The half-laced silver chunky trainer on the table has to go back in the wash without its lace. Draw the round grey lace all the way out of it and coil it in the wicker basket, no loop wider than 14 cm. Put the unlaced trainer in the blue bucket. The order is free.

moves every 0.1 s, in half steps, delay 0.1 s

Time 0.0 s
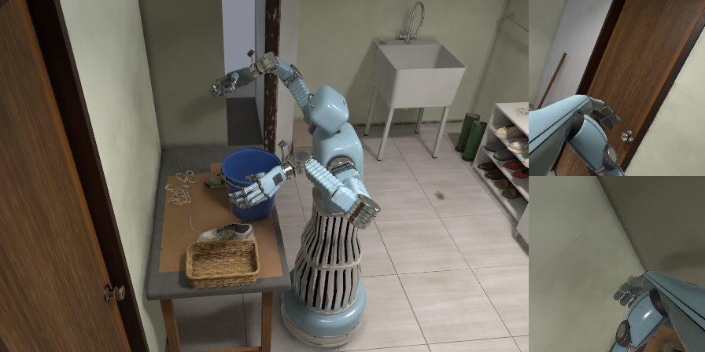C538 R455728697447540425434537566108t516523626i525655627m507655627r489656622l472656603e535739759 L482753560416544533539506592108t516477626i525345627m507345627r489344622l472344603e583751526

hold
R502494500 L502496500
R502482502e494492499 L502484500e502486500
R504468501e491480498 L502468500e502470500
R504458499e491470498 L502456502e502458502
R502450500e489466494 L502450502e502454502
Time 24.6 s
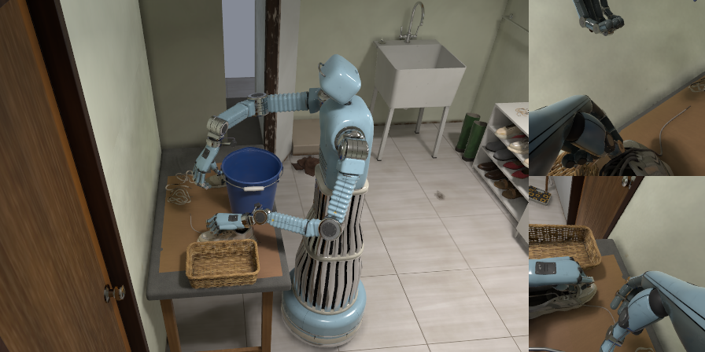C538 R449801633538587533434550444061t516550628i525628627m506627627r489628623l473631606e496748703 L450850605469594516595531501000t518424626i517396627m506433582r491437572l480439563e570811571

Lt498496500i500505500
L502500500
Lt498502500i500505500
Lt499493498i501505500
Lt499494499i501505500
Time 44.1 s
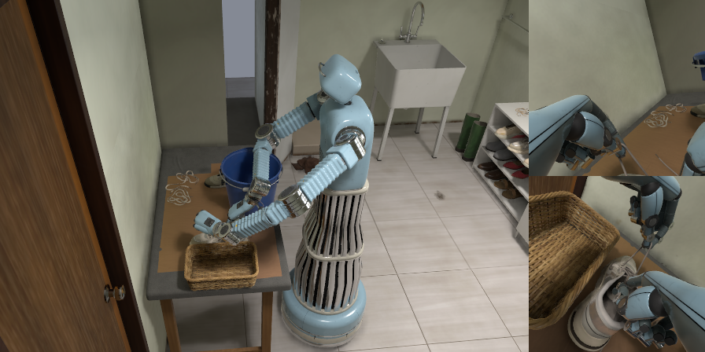C538 R478849605536593502407536499000t534619586i532667627m506563569r491558563l479558557e507776679 L442832597503588548582526448000t516416625i519407628m506430580r490435557l478438551e529760549

Ri502500500
L500498498
L500488498500502500500
L498476498
L496470499
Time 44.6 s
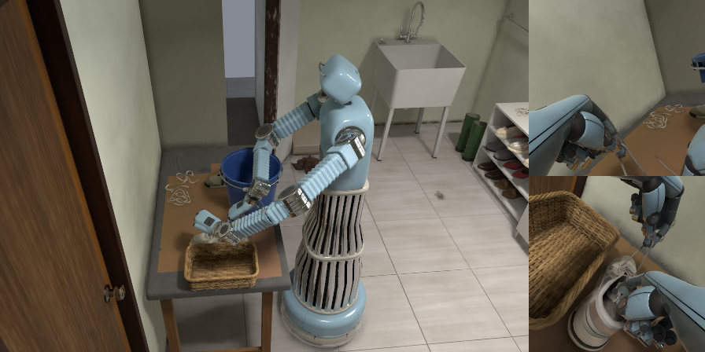C538 R478849605536593501407536499000t534619586i532667627m506563569r491558563l479558557e507776679 L442830597503588548581526448000t516416625i519407628m506430580r490435557l478438551e529759549

L497468496500502500500
L497468496
Ri501499500 L498470498500502500500
L498470498
Ri500499500 L497464496502502500500
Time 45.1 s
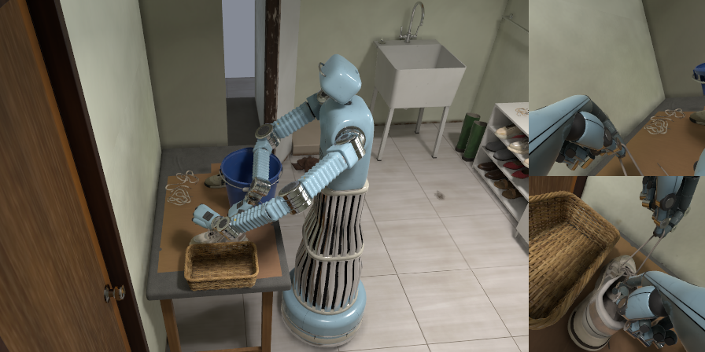C538 R478849605536593501407536499000t534619586i533667626m506563569r491558563l479558557e507776679 L441822597504588548580526446000t516416625i519407628m506430580r490435557l478438551e529753546

Ri500499501 L497464496
L497470496500502500500
Ri499498502 L500482498
L500492500
hold
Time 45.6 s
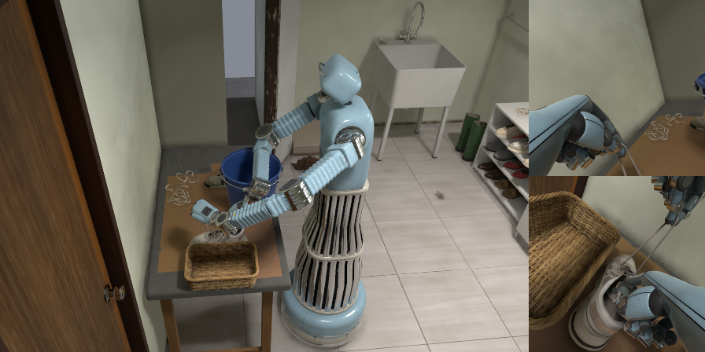C538 R478849605536593501407536498000t534619586i533668626m506563569r491558563l479558557e507776679 L441816596504588548580526446000t516416625i519407628m506430580r490435557l478438551e529749545

hold
Ri499497502 L498486500493502497500
L496472503487504494500
Ri499497502 L495462503482506493500
L495456505480506492500
L495452505480506492500
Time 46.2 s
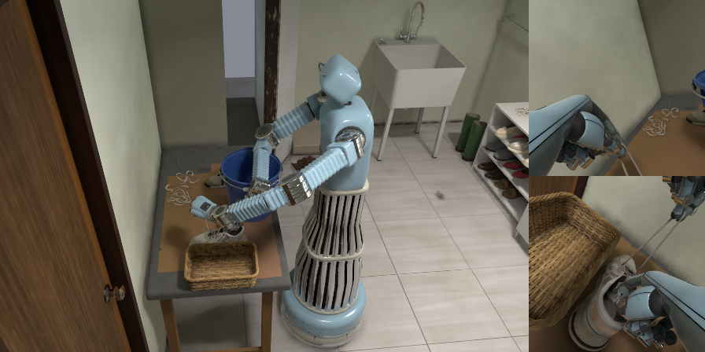C538 R478849605536593501407536498000t534619586i532667627m506563569r491558563l479558557e507776679 L441811596510592538579517441000t516416625i519407628m506430580r490435557l478438551e527738547

Ri499497502 L495452503480506492500
L495454503480506492500
L495456505480506492500
L495456505480506492500
L495456503480506494500
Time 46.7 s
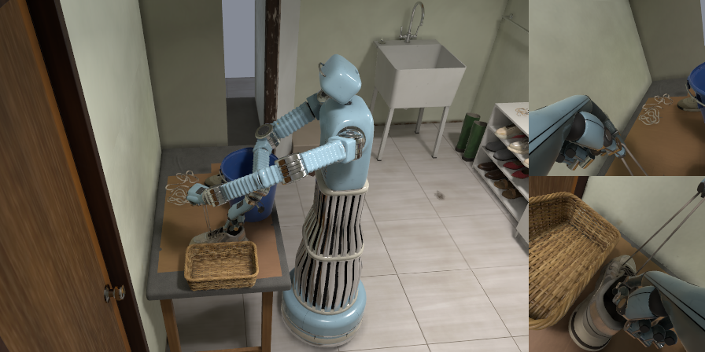C538 R478849605536593501407536498000t534619586i532667627m506563569r491558563l479558557e507776679 L440799597520596518576497435000t516416625i519407628m506430580r490435557l478438551e523721553

L495460503480506494500
Ri498496502 L496466503482504493500
L498480502
hold
hold
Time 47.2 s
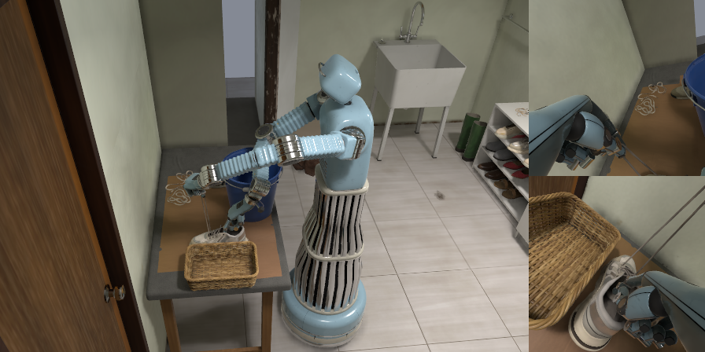C538 R478849605536593501407536498000t534619586i532667627m506563569r491558563l479558557e507776679 L440792597524597506573486434000t516416625i519407628m506430580r490435557l478438551e521713559

hold
Ri499496503
hold
hold
L498494500
Ri499495503 L498488500
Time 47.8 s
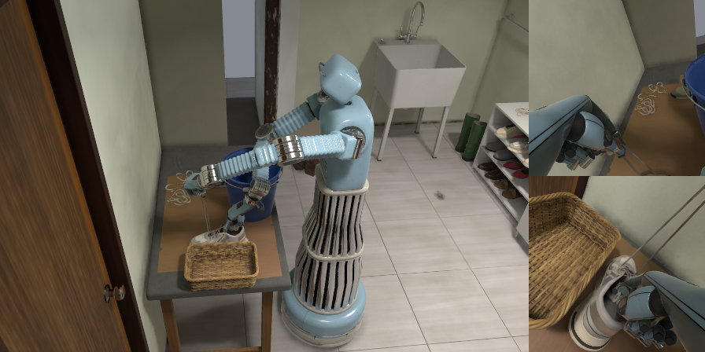C538 R478849605536593501407536498000t534619586i532667627m506563569r491558563l479558557e507776679 L440792597524597506573486433000t516416625i519407628m506430580r490435557l478438551e521712559

L498484502
L498482500
L498482500
L498482500
L500484500e503500493
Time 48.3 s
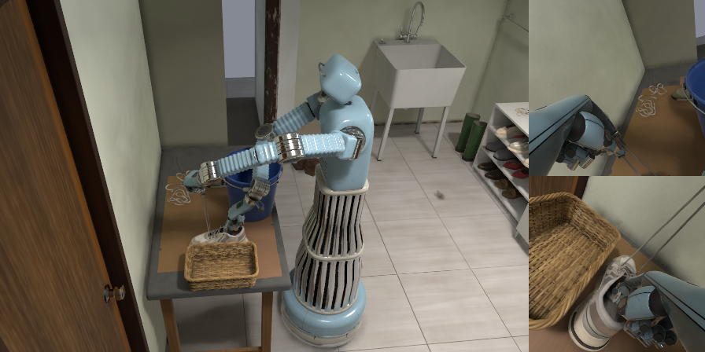C538 R478849605536593501407536498000t534619586i532667627m506563569r491558563l479558557e507776679 L440788597524597506573486433000t516416625i519407628m506430580r490435557l478438551e522710560

L500484498e504502491
L500488498
hold
R505512505
hold
hold
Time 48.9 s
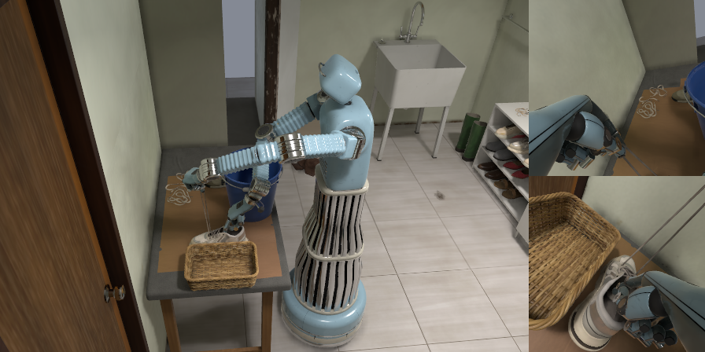C538 R478849605536593501407536498000t534619586i532667627m506563569r491558563l479558557e507776679 L440786597524597506573486433000t516416625i519407628m506430580r490435557l478438551e522710558

L498496500
L498494500
L498492500
Ri498495502 L500490500
L500492500
hold
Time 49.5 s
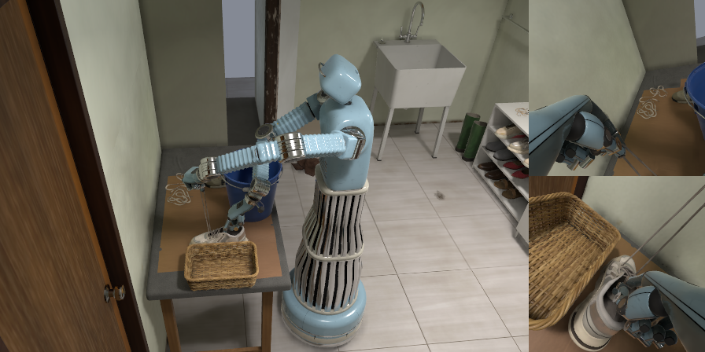C538 R478849605536593501407536498000t534619586i532666627m506563569r491558563l479558557e507776679 L440785597524597506573486433000t516416625i519407628m506430580r490435557l478438551e523709559

Ri498495503
Ri499495503
Ri499495503
hold
Ri500499501
Ri501503499
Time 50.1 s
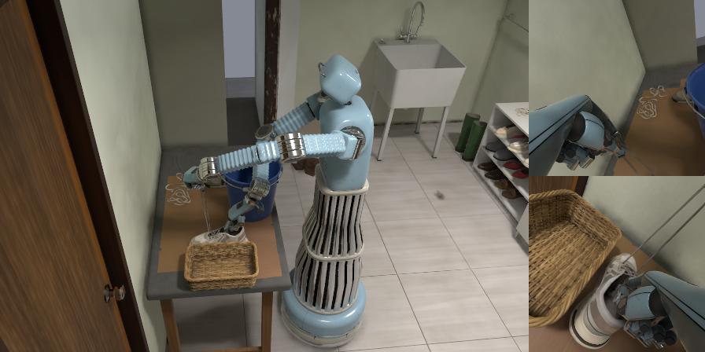C538 R478850605537593502407537499000t534619586i530660630m506563569r491558563l479558557e507776679 L440785597524597506573486433000t516416625i519407628m506430580r490435557l478438551e523709559

Ri501504498 L500496500
L500492500
Ri501504498 L498488500
Ri501505498 L498484500
Ri502506497 L498486500
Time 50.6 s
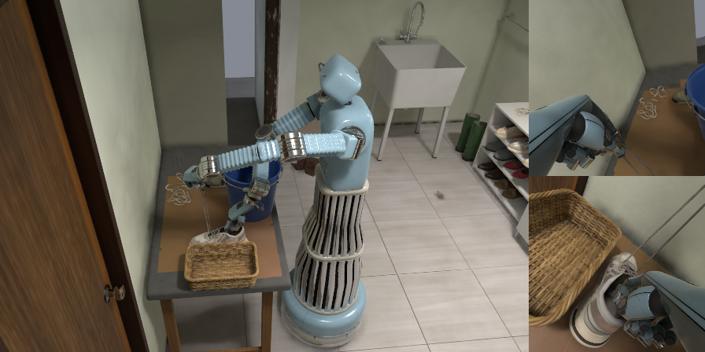C538 R479850605538593502407538499000t534619586i531661630m506563569r491558563l479558557e507776679 L440783597524597506573486433000t516416625i519407628m506430580r490435557l478438551e523709559

Ri502507496
Ri502507496
hold
Ri501505497
Rm500499500
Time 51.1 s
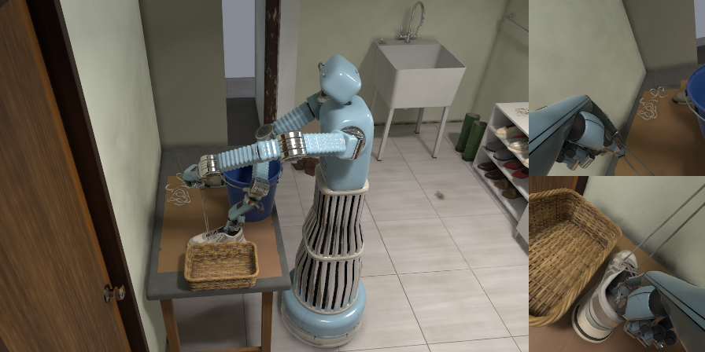C538 R479850605538593502407538499000t534619586i532667627m506563569r491558563l479558557e507776679 L440782597524597506573486433000t516416625i519407628m506430580r490435557l478438551e523708559

hold
R498500502502498498500i500503498m500499499 L496500501
R496490503502496500500 L492504500
R496478501500496500500 L492506500
R496468499500498500500e488480502
R495462497i500499500e488476500
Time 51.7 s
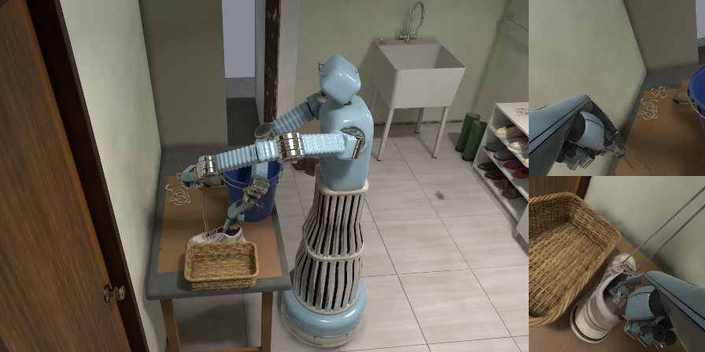C538 R477846606537593503407537497000t534619586i532670625m506562568r491558563l479558557e505774680 L438783597524597506573486433000t516416625i519407628m506430580r490435557l478438551e522710560

R497458496m500501500e488476502
R493460497i500498501
R487466498i500498501
R484482499
R480496500
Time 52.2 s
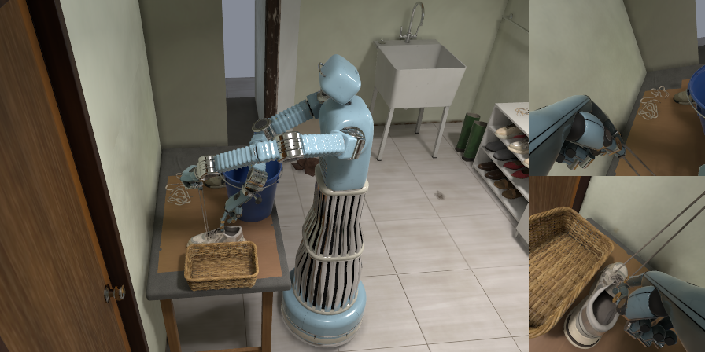C538 R474837605538593504407538497000t534619586i532667626m506563569r491558563l479558557e503769680 L438783597524597506573486433000t516416625i519407628m506430580r490435557l478438551e522710560

R484512499i500500501
R492524500
R498530500
R500530500
R502532500
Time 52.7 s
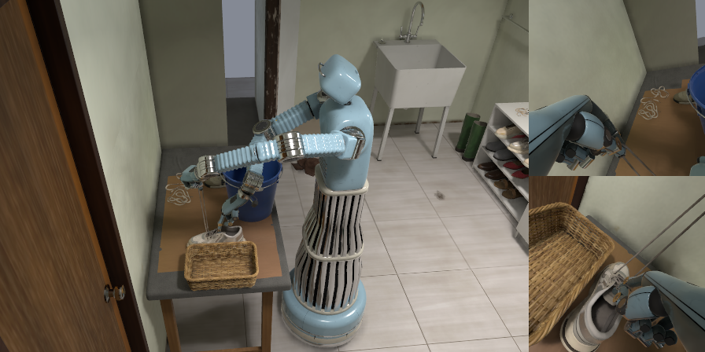C538 R472844605538592504408538497000t534619586i532667627m506563569r491558563l479558557e505771678 L438783597524597506573486433000t516416625i519407628m506430580r490435557l478438551e522710560

R502532502
R502522502i500500499
hold
hold
R500500500i499500500
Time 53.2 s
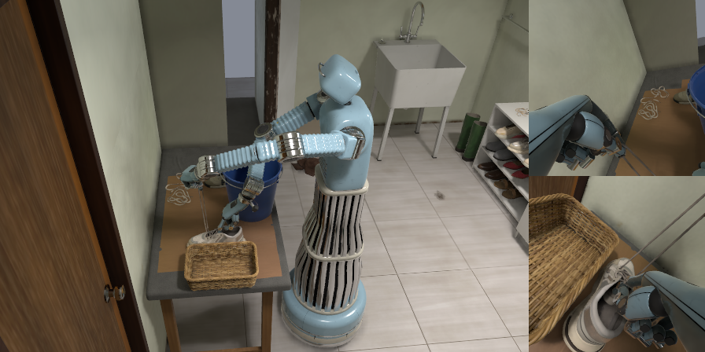C538 R472848605538593504407538497000t534619586i532667626m506563569r491558563l479558557e506774678 L438783597524597506573486433000t516416625i519407628m506430580r490435557l478438551e522710560

hold
hold
R502504500
R502510500i500499501
R502510502 L500494500
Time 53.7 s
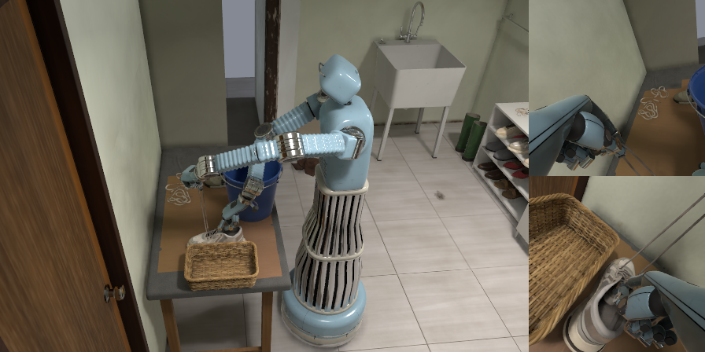C538 R472849604537593503407537496000t534619586i531667627m506563569r491558563l479558557e506774677 L438783597524597506573486433000t516416625i519407628m506430580r490435557l478438551e522710560

R503512504500500500500 L500490500
R502512502 L500486500
Ri501500500 L498482500
L498480500
Ri502501500 L496480503i504522490
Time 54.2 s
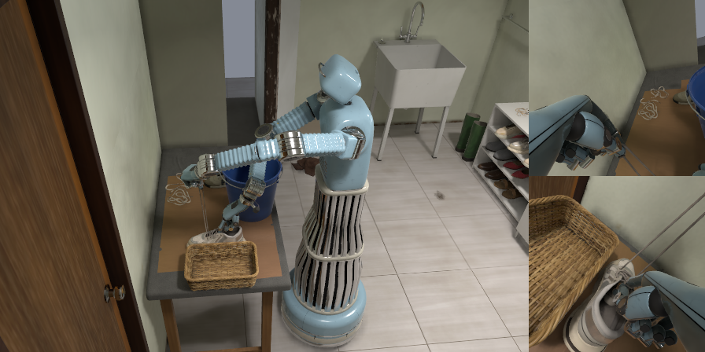C538 R472849604535594503406535496000t534619586i531667627m506563569r491558563l479558557e507775678 L438781597524597506573486433000t516416625i519407628m506430580r490435557l478438551e522709560

L498482502
Ri502499501
L498490500
hold
Ri501498501
L498492500
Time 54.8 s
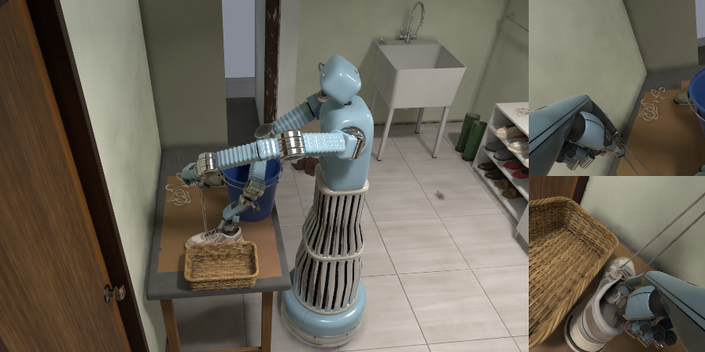C538 R472849604534594502406534496000t534619586i532669626m506563569r491558563l479558557e507775678 L438780597524597506573486433000t516416625i519407628m506430580r490435557l478438551e523708560

R503504504502498489500i501497501 L496498501
R501496504502498487500i501496502 L494502501
R498488502502500487500 L496508499
R498480500502500489500i500497502 L498512498
R496468499i499499501e489476498
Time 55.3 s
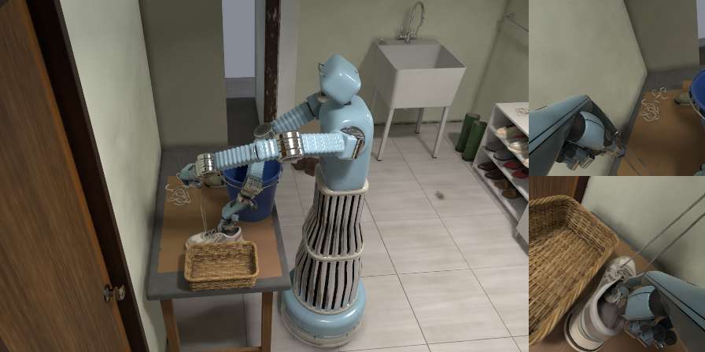C538 R472846604540592503408540496000t534619586i533665628m506563569r491558563l479558557e506773678 L437782597524597507573486433000t516416625i519407628m506430580r490435557l478438551e521710560

R494462499 L500502500
R494460501i499501499
R492464500i499502499
R487472498
R484482499 L502500500
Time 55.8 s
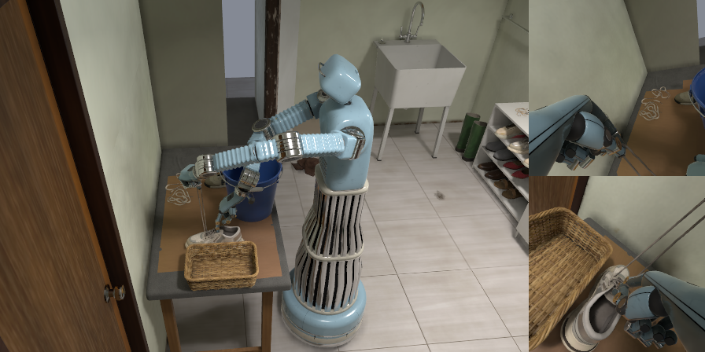C538 R469836604541591504409541496000t534619586i532667627m506563569r491558563l479558557e503767678 L437782597524597506573486433000t516416625i519407628m506430580r490435557l478438551e521710560

R488490500
hold
R502498500
hold
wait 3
R493508505
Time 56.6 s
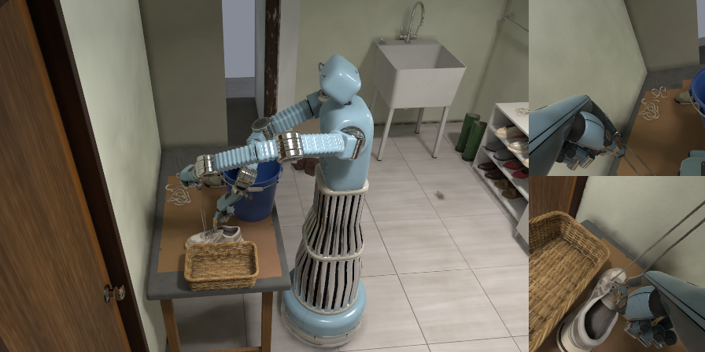C538 R468835604541591504409541496000t534619586i532667627m506563569r491558563l479558557e503767677 L437782597524597506573486433000t516416625i519407628m506430580r490435557l478438551e521710560

R488516511
R489520508
R496520503
R500520502
R500520502
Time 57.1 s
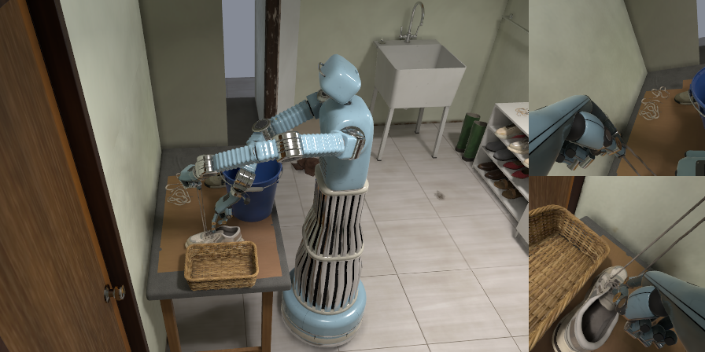C538 R466840605541591504409541496000t534619586i531667627m506563569r491558563l479558557e504769677 L437782597524597506573486433000t516416625i519407628m506430580r490435557l478438551e521710560

R500522500
R500522500
hold
Ri500499500
hold
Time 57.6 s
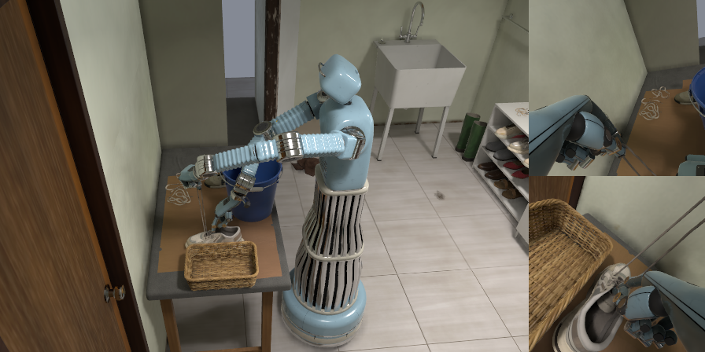C538 R466844605540592503409540496000t534619586i532667627m506563569r491558563l479558557e505771677 L437782597524597506573486433000t516416625i519407628m506430580r490435557l478438551e521710560

R500502502
hold
Ri500499501
R502494502
R502482500
R502472498i500498501
R502468498i500499500e490478502
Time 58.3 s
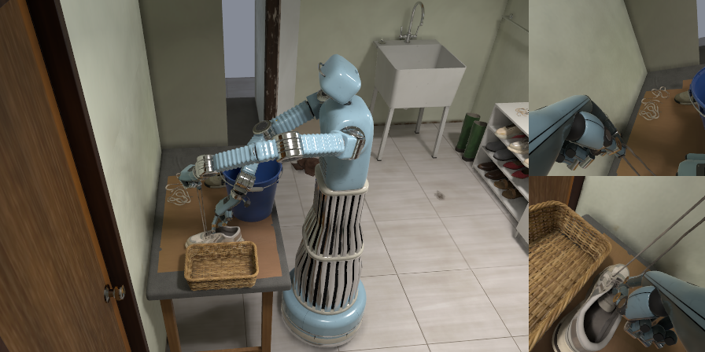C538 R466841605540591504409540496000t534619586i532666627m506563569r491558563l479558557e504770677 L437782597524597506573486433000t516416625i519407628m506430580r490435557l478438551e521710560

R506472499i500501500
R512478500
R520484500i500501500
R527488501
R521494502
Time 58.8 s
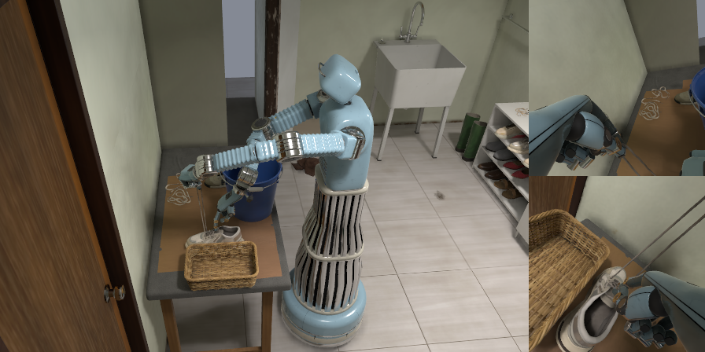C538 R471835605540591503409540496000t534619586i532667627m506563569r491558563l479558557e503767679 L437782597524597506573486433000t516416625i519407628m506430580r490435557l478438551e521710560

R508498500
hold
hold
hold
L500490502
L500482502
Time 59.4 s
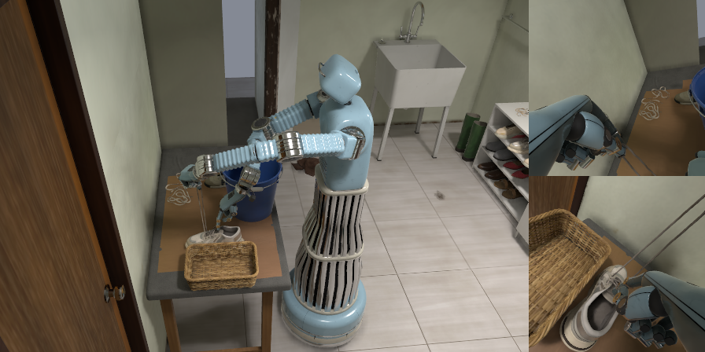C538 R471835605541591504409541496000t534619586i532667627m506563569r491558563l479558557e503767679 L437782597524597506573486433000t516416625i519407628m506430580r490435557l478438551e521710560

L500478502
L500478502
L500480502
L502484502
L502488502
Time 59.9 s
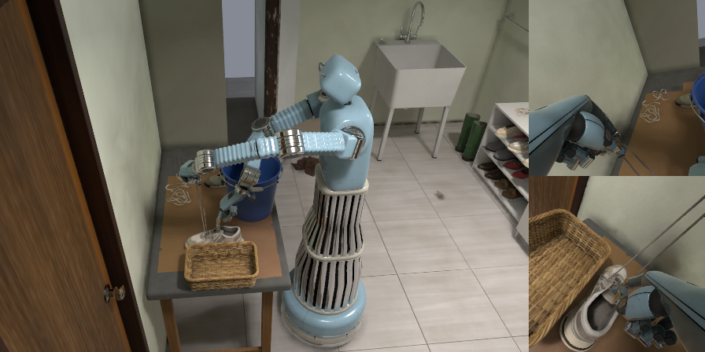C538 R471835605541591504409541496000t534619586i532667627m506563569r491558563l479558557e503767679 L437777597524597506573486433000t516416625i519407628m506430580r490435557l478438551e522707561

hold
hold
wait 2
R502514502500500502500
R502530502499500506500
R502536500499500506500
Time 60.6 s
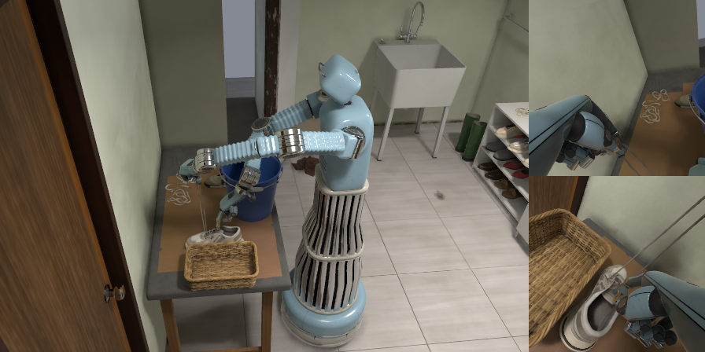C538 R471838605539592504408540496000t534619586i532667627m506563569r491558563l479558557e503769679 L437776597524597506573486433000t516416625i519407628m506430580r490435557l478438551e522707561

R504536499499500506500
R504534501499500506500
R504534501501500506500
R502526502501500504500
R502518502
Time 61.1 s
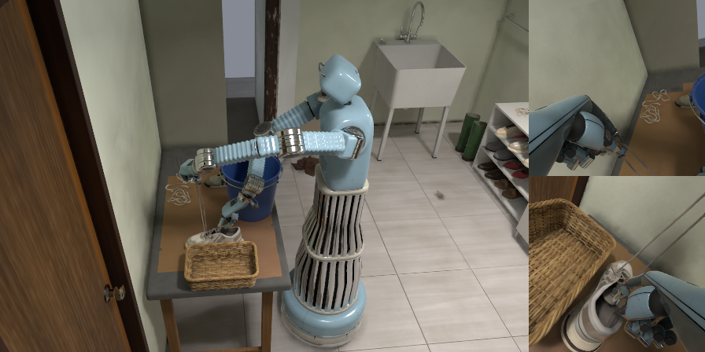C538 R471847605534594504406534496000t534619586i532667627m506563569r491558563l479558557e506774678 L437776597524597506573486433000t516416625i519407628m506430580r490435557l478438551e522707561

R502516500 L500490502
R502514500i500500499 L500482502
L498480500
L496482499
Ri500499500 L496480499
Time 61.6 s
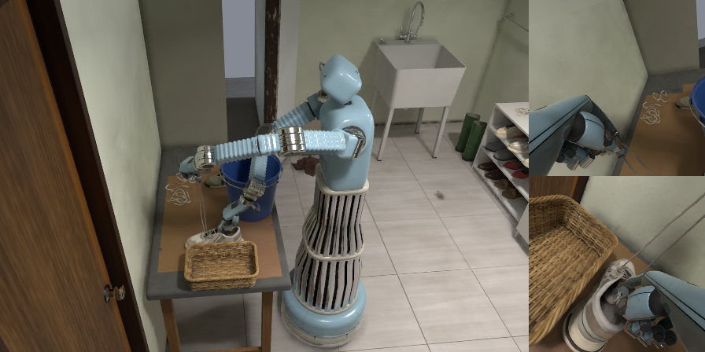C538 R471850605532595503406533496000t534619586i531667626m506563569r491558563l479558557e507775678 L437773597524597506573486434000t516416625i519407628m506430580r490435557l478438551e522705562

Ri501499501 L498480500
Ri501498501 L498486500
hold
Ri501499501
Ri501498502
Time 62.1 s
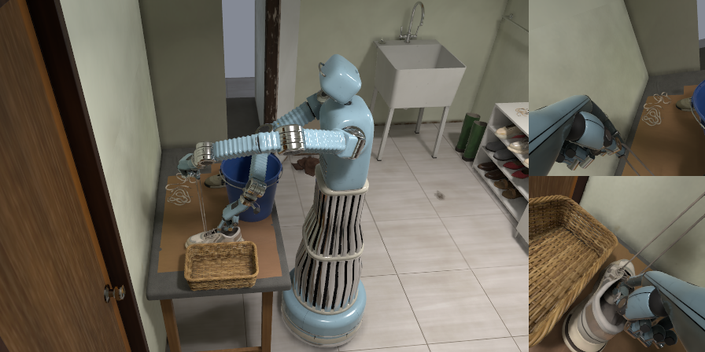C538 R471850605532595503405532496000t534619586i531666627m506563569r491558563l479558557e507775678 L436770597524597506573486433000t516416625i519407628m506430580r490435557l478438551e523704562

hold
R505510503i501500501 L500494500
R505512503 L500488500
R505512503 L500484500
Ri501499500 L498484500
L498486500
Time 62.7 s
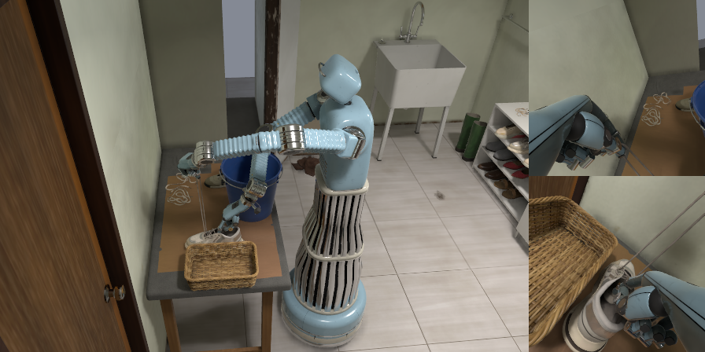C538 R471850605531595503405531496000t534619586i532668627m506563569r491558563l479558557e507776678 L437769597524597506573486433000t516416625i518407628m506430580r490435557l478438551e523704562

hold
Ri501498501 L498488500
hold
R503510504i501497502 L498492500
R500504502502500489500 L498500500
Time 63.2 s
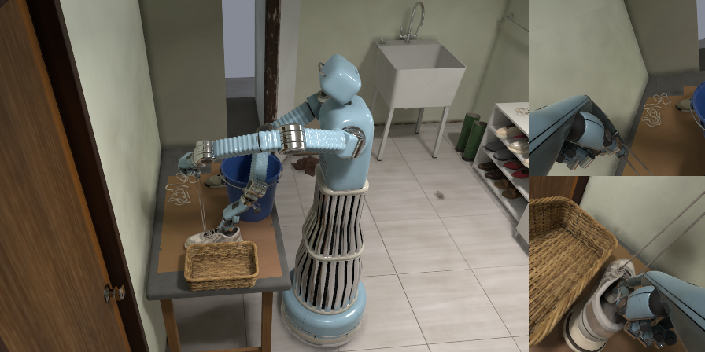C538 R471850605531595503405531496000t534619586i532668626m506563569r491558563l479558557e507776678 L437768597524597506573486433000t516416625i518407628m506430580r490435557l478438551e523704562

R498496500501500485500 L498508500
R498486500502500487500i500497502e491482494 L500514500
R498476500 L502518500
R498464500501500496500 L504514499
R498458502
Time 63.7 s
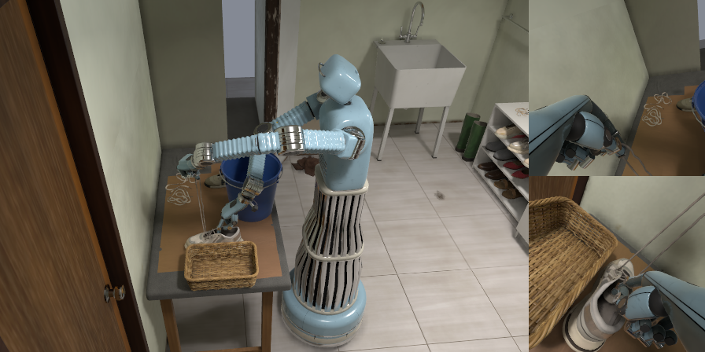C538 R471846605536593503407536496000t534619586i533665628m506563569r491558563l479558557e505772678 L436771597524597507573486433000t516415625i518407628m506430580r490435557l478438551e522705562

R496458503i499501499
R494464501i499502499
R484472499
R473482499
R469492498
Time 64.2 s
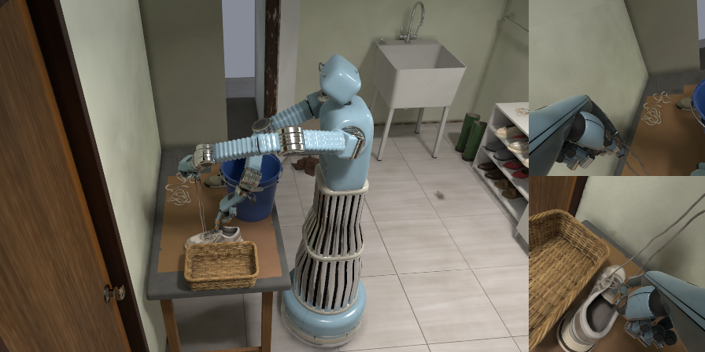C538 R468836605537593503407537496000t534619586i532667627m506563569r491558563l479558557e503767679 L436771597524597506573486433000t516415624i518407628m506430580r490435557l478438551e523705562

R469494498 L500500502
R481496498
hold
R500500502
hold
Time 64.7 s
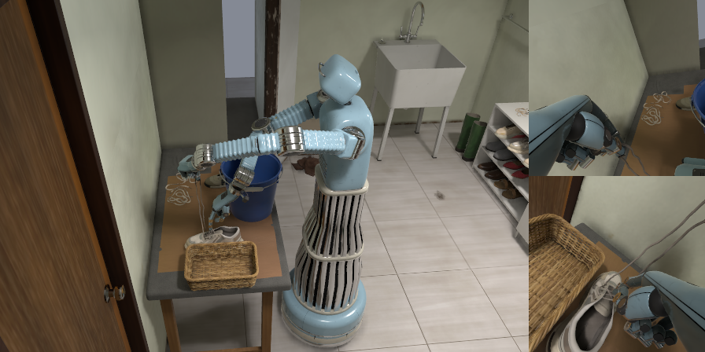C538 R463835604537593503407538496000t534619586i532667627m506563569r491558563l479558557e503766677 L436772597524597506573486433000t516415624i518407628m506430580r490435557l478438551e522705562

hold
hold
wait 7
R498508498
R498518498
R498520498
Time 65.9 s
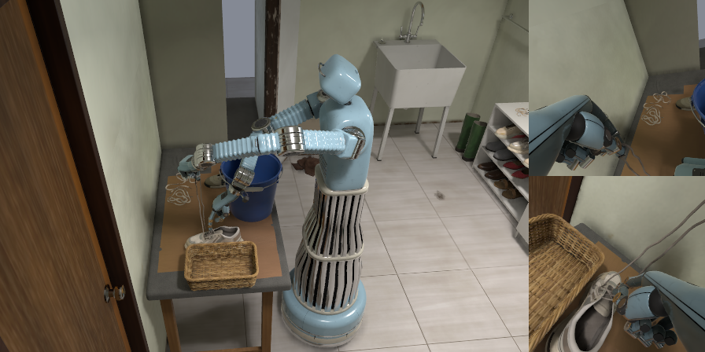C538 R462837604537593503407537496000t534619586i532667627m506563569r491558563l479558557e503767676 L436772597524597506573486433000t516415624i518407628m506430580r490435557l478438551e522705562

R498518498
R498518500
R500518500
R500518500
R500518502
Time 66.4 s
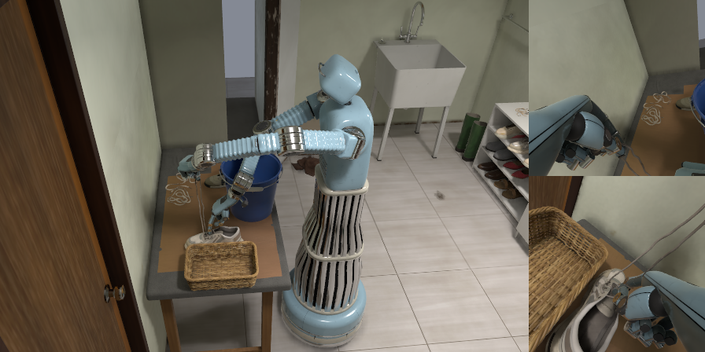C538 R462843604537593504407537496000t534619586i532667627m506563569r491558563l479558557e505770675 L436772597524597506573486433000t516415624i518407628m506430580r490435557l478438551e522705562

R500518502
R502518500e503502493
R502512500
Ri500498501
hold
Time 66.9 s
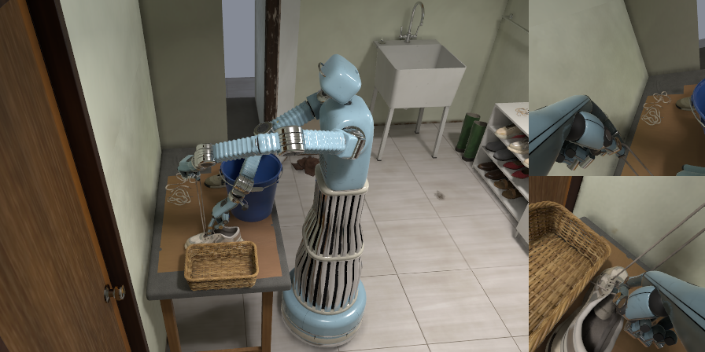C538 R462846604536593503407536496000t534619586i532668626m506563569r491558563l479558557e506770674 L436772597524597506573486433000t516415624i518407628m506430580r490435557l478438551e522705562

hold
Ri500498501
hold
R502498502i500497501
R502482502
R502466502
R504460501i500500501
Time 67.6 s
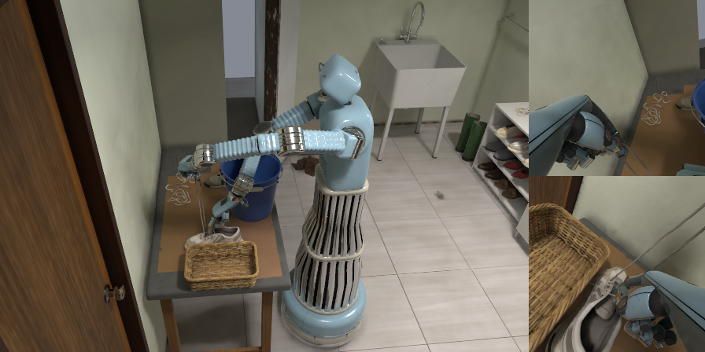C538 R462841604537593503407537496000t534619586i532665627m506563569r491558563l479558557e504769675 L436772597524597506573486433000t516415624i518407628m506430580r490435557l478438551e522705562

R508464500i500501500
R522474500i500502500
R535484501
R539492502
R535496503
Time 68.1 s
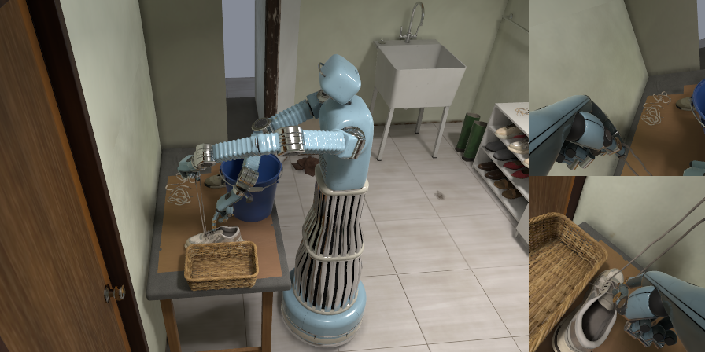C538 R470836604537593503407537496000t534619586i532667627m506563569r491558563l479558557e503768679 L436772597524597506573486433000t516415624i518407628m506430580r490435557l478438551e522705562

R521498502
R506500501
hold
hold
hold
hold
